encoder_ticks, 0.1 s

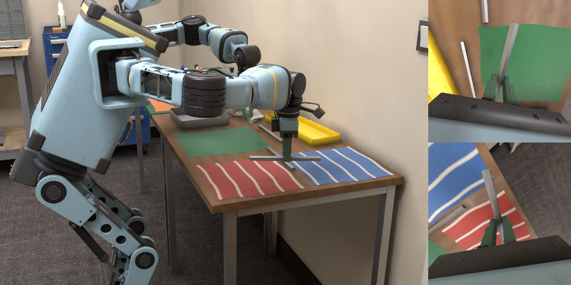R joints 121 72 -96 104 -91 85 -128, 478 -426 870, 0 0 -100, -35 -94 0, 14. L joints 128 5 -105 82 -80 78 -29, 512 -29 879, 1 0 -100, -97 24 -1, 14. Torso joints 374. Base. Camera -102 -1614 1381, 28 90 -34, 95 -30 -1
3424,2869,950,3227,1013,3015,591,14,3504,2108,858,2982,1139,2932,1713,14,374,0,0,2048

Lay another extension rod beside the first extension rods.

3420,2861,956,3254,1010,3018,723,9,3502,2119,851,3012,1130,2921,1755,9,374,0,0,2048
